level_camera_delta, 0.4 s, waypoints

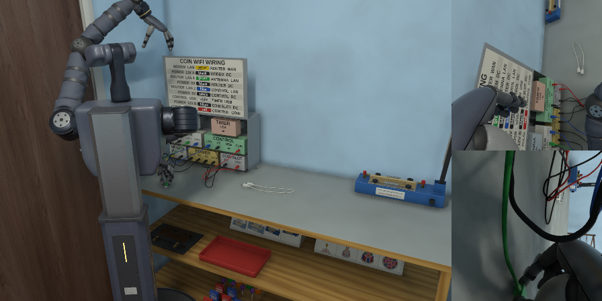R -331 821 1768, 5 71 -70, 100 1 8, 3, tips 15 33 124, 17 59 126, 7 44 72, -10 40 64, -21 39 58. L -313 149 1768, -17 97 15, -98 -15 -15, 96, tips 15 12 123, 21 -106 124, 4 -106 125, -13 -107 122, -28 -104 102. Base. Camera 1599, -1 35 94, 100 3 0

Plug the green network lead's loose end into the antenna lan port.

R502461505505487509497t504523491i503476489m500500495r500500495l501501496 L500500500t500500500i500500500m500500500 B500500500
